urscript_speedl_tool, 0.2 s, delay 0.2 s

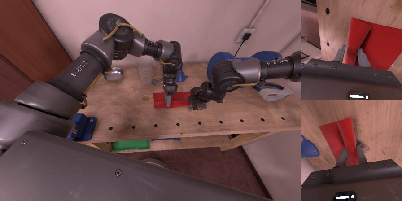R 237 487 353, -2 92 39, 5 39 -92, 28. L 101 484 352, 2 89 -46, -5 46 89, 38. Base. Camera 1393, 0 79 61, 100 0 0

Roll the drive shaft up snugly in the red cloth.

speedl(in_tool([0.003, -0.005, -0.010, -0.89, 0.02, -0.04]), a=5) # right
rq_move(255) # right
speedl(in_tool([0.005, -0.021, 0.014, -1.25, 0.00, -0.01]), a=5) # left
rq_move(130) # left
set_base([0.000, 0.000, 0.00])
